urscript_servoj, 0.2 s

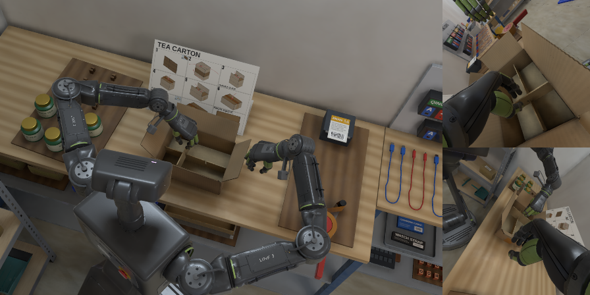R joints 100 35 -91 82 130 -78 -63, 473 -92 244, 0 0 -100, -32 95 0, 18, tips 15 30 125, 21 63 125, 4 63 125, -12 64 121, -28 66 109. L joints 92 66 -99 114 102 -50 -26, 425 200 131, 0 3 -100, -37 93 3, 14, tips 15 -32 124, 24 -61 125, 7 -61 125, -10 -41 63, -22 -40 57. Torso joints 426. Base. Camera -219 -421 1582, 43 30 -85, 66 -75 7
servoj([1.7406, 0.6191, -1.5911, 1.4396, 2.2716, -1.3574, -1.1082]) # right
rq_move(208) # right
set_thumb([0.015, 0.030, 0.125]) # right
set_index([0.021, 0.063, 0.125]) # right
set_middle([0.004, 0.063, 0.125]) # right
set_ring([-0.012, 0.064, 0.121]) # right
set_little([-0.028, 0.066, 0.109]) # right
servoj([1.6075, 1.1456, -1.7336, 1.9867, 1.7782, -0.8675, -0.4527]) # left
rq_move(218) # left
set_thumb([0.015, -0.032, 0.124]) # left
set_index([0.024, -0.061, 0.125]) # left
set_middle([0.007, -0.061, 0.125]) # left
set_ring([-0.010, -0.041, 0.063]) # left
set_little([-0.022, -0.040, 0.057]) # left
set_torso([0.426])
set_base([0.000, 0.000, 0.0000])

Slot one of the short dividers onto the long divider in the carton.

servoj([1.7380, 0.6192, -1.5865, 1.4380, 2.2691, -1.3641, -1.1054]) # right
set_middle([0.004, 0.064, 0.125]) # right
set_ring([-0.012, 0.065, 0.121]) # right
set_little([-0.028, 0.067, 0.109]) # right
servoj([1.6320, 1.1125, -1.7455, 1.9719, 1.7650, -0.9362, -0.4216]) # left
set_thumb([0.015, -0.033, 0.124]) # left
set_index([0.024, -0.061, 0.126]) # left
set_middle([0.007, -0.062, 0.125]) # left
set_ring([-0.010, -0.041, 0.065]) # left
set_little([-0.021, -0.040, 0.058]) # left
set_base([0.000, 0.000, -0.0002])
